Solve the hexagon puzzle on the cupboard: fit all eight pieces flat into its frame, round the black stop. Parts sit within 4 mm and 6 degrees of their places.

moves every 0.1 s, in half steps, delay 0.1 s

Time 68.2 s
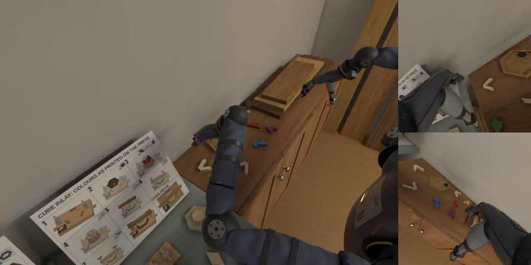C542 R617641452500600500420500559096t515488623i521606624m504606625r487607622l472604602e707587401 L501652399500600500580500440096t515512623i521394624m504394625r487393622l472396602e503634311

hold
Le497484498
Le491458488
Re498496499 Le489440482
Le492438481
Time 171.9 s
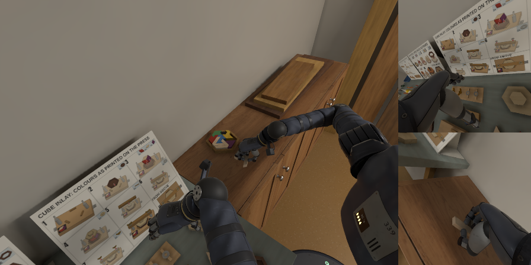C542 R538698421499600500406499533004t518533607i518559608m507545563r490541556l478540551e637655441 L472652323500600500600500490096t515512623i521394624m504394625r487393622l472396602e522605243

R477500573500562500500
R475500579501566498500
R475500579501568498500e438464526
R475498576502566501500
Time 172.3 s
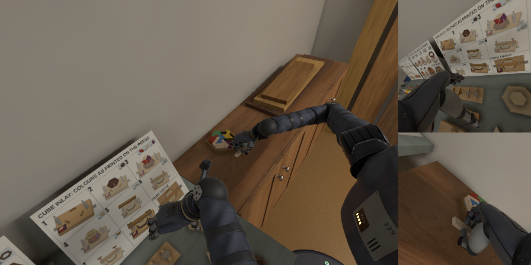C542 R533698437499600500431499572004t518533607i518559608m507545563r490543556l478541551e626651445 L472652323500600500600500490096t515512623i521394624m504394625r487393622l472396602e522605243

R479498574502562501500
R481498571502558501500
R481500568500554500500
R482504554500546500500
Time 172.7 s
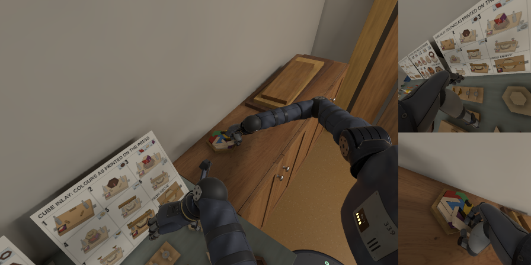C542 R528698453499600501470498595004t518533607i518559608m507545563r490543556l478541551e614652445 L472652323500600500600500490096t515512623i521394624m504394625r487393622l472396602e522605243

R485508539501534498500
R490510523501522498500
R497508510502510501500
R500504503502504501500
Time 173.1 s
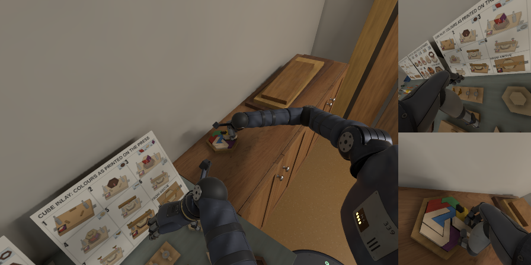C542 R525699461500600501493499600004t518533607i518559608m507545563r490543556l478541551e608658443 L472652323500600500600500490096t515512623i521394624m504394625r487393622l472396602e522605243

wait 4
R500500500
hold
hold
hold
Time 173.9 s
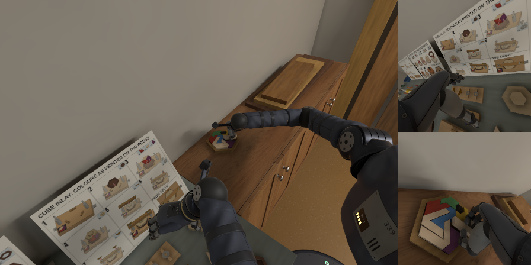C542 R525700461500600502494498600004t518533607i518559608m507545563r490543556l478541551e608659443 L472652323500600500600500490096t515512623i521394624m504394625r487393622l472396602e522605243

R501500498
R501502498500498500500
R501504498
R501504498500498500500
R500508500
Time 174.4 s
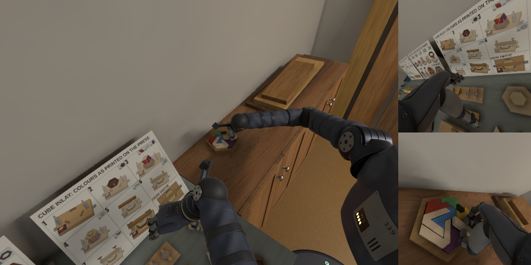C542 R525701461500600502492498600004t518533607i518559608m507545563r490543556l478541551e608659443 L472652323500600500600500490096t515512623i521394624m504394625r487393622l472396602e522605243

R500508500
R500510500
R500508500
R500506500
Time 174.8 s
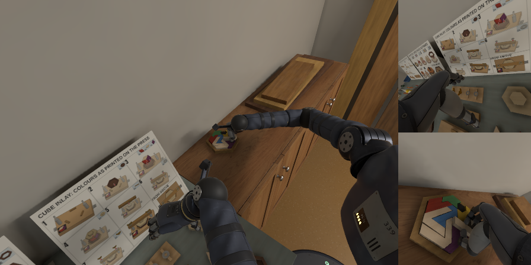C542 R525703461500600502492498600004t518533607i518559608m507545563r490543556l478541551e608659443 L472652323500600500600500490096t515512623i521394624m504394625r487393622l472396602e522605243

R498506499
R498506499
R500504500
hold
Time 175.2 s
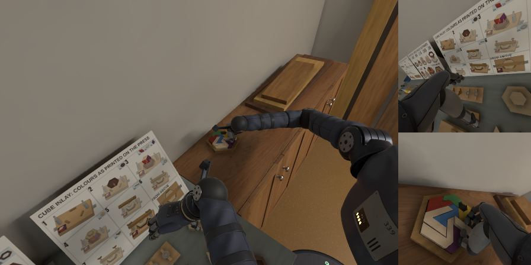C542 R525704461500600502492498600004t518533607i518559608m507545563r490543556l478541551e608660442 L472652323500600500600500490096t515512623i521394624m504394625r487393622l472396602e522605243

hold
R500500500500502500500t500506497i501493496
Rt500502499i500497499
Rt500499500i500501500
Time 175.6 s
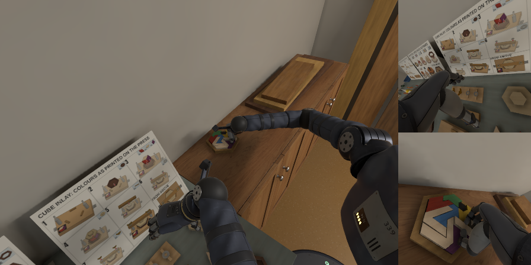C542 R525704461500600502493498600005t518533607i518559608m507545563r490543556l478541551e608660442 L472652323500600500600500490096t515512623i521394624m504394625r487393622l472396602e522605243

Rt500497500i500502500
Rt500497500i500503500
hold
Rt500501500
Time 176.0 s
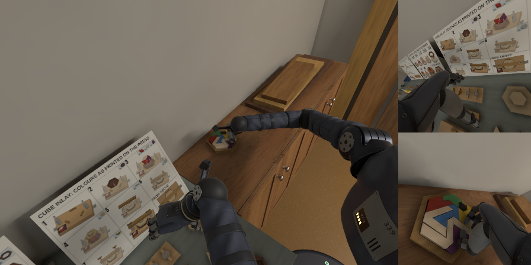C542 R525704461500600502493498600008t518531607i518563608m507545563r490543556l478541551e608660442 L472652323500600500600500490096t515512623i521394624m504394625r487393622l472396602e522605243

Rt500501500
Ri500501500
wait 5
R500490500
R500480500
R500466500i500501500m500499504r500499502l500499503
R501454498m500498507r500498506
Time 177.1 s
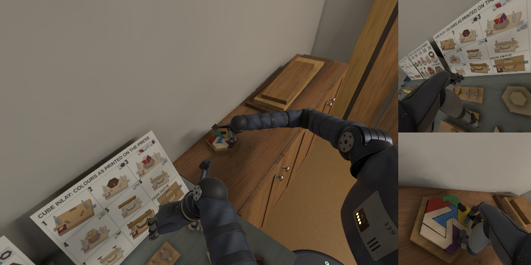C542 R525701461500600502493498600008t518531607i518563608m507545563r490543556l478541551e608659443 L472652323500600500600500490096t515512623i521394624m504394625r487393622l472396602e522605243

R506446492m500498507r500499505l501498506
R512446484m500500506r500499503l501499503
R523446470t499500500m500501505r500500502
R534446458r500500502l500500502e521448518
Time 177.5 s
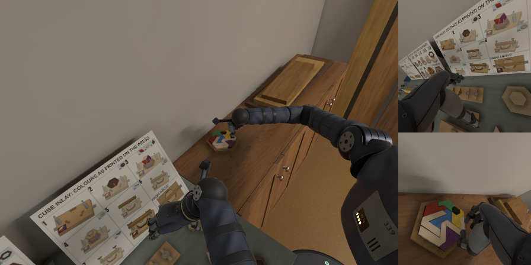C542 R527690458500600502493498600008t518530607i518564608m507543571r490541561l479539556e609654445 L472652323500600500600500490096t515512623i521394624m504394625r487393622l472396602e522605243

R543446447497498500500r500500502e531412526
R546448442r500500502e529388525
R540460447497500498500r500500502l500500502e520392517
R532474461r500500502
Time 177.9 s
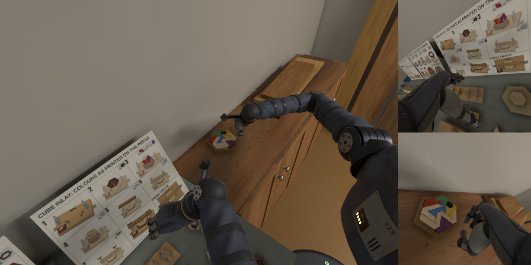C542 R536679447499600502492498600008t517530607i518564608m507544574r490541564l478539558e614634449 L472652323500600500600500490096t515512623i521394624m504394625r487393622l472396602e522605243

R517486480
R507496490r500499501l501500501
Rr500499501
hold
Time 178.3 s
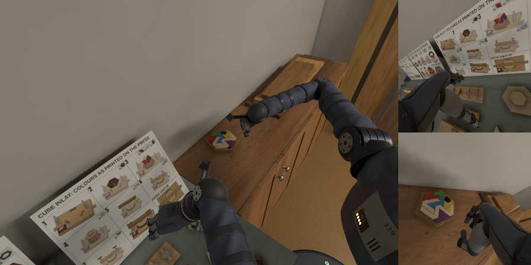C542 R539676443500600500493500600008t517530607i518564608m507544574r490540566l479539560e615627450 L472652323500600500600500490096t515512623i521394624m504394625r487393622l472396602e522605243

hold
hold
hold
hold
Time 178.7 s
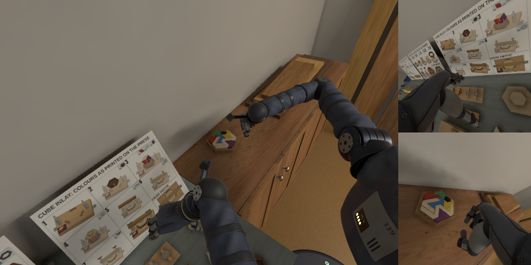C542 R539676443500600500492500600008t517530607i518564608m507544574r490540566l479539560e615627450 L472652323500600500600500490096t515512623i521394624m504394625r487393622l472396602e522605243

hold
hold
hold
hold
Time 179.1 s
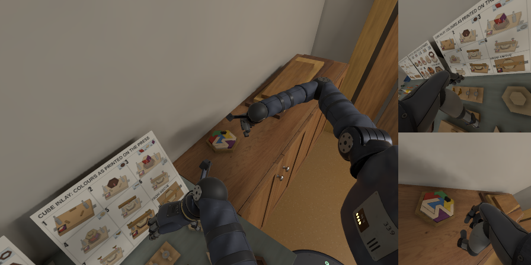C542 R539676443500600500492500600008t517530607i518564608m507544574r490540566l479539560e615627450 L472652323500600500600500490096t515512623i521394624m504394625r487393622l472396602e522605243

done
